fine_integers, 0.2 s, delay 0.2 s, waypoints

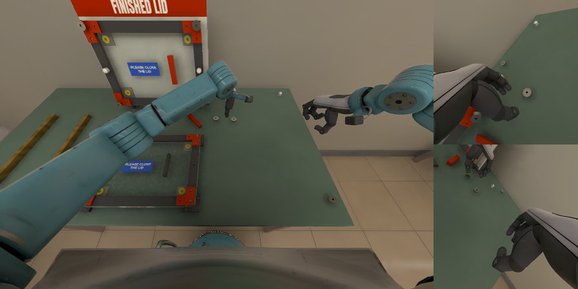R 493 -317 140, 0 -1 -100, 95 31 -1, 19, tips 17 24 106, 17 71 108, 6 44 74. L 626 -49 85, 0 0 -100, -98 20 0, 38, tips 15 -20 124, 24 -73 125, 7 -74 125. Base. Head 0 55. Camera 161 0 501, 57 0 -82, 0 -100 0
49287,-31716,13989,-18436,-25437,103,1850,1681,2355,10597,1679,7054,10767,639,4356,7431,62597,-4883,8535,19836,-24302,-28,3827,1493,-2038,12448,2409,-7295,12547,652,-7433,12530,0,0,0,-12,9612

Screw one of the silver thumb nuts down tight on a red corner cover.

49295,-31613,14066,-18428,-25434,83,1864,1672,2360,10588,1662,7109,10758,640,4357,7443,64594,-8085,4335,19179,-24925,21,3173,1592,-2405,12398,2397,-6899,12484,655,-7090,12481,2,13,2,13,9605
